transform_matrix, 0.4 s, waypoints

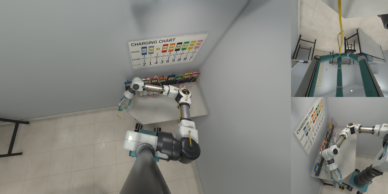R 232 283 143, -69 43 -58, -70 -58 41, 0, tips 0 -4 201, 6 5 200, -5 3 201. Base. Camera 39 8 1078, 35 7 -93, 20 -98 0
matrix: 0.166 -0.703 -0.692 0.232 -0.690 -0.584 0.428 0.283 -0.704 0.407 -0.582 0.143; gripper: 0.000; thumb: 0.000 -0.004 0.201; index: 0.006 0.005 0.200; middle: -0.005 0.003 0.201
base: 0.000 0.000 0.000

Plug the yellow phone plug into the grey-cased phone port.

matrix: 0.154 -0.693 -0.704 0.229 -0.680 -0.592 0.433 0.285 -0.717 0.412 -0.563 0.119; thumb: 0.000 0.004 0.198; index: -0.001 -0.001 0.197; middle: 0.002 -0.002 0.198
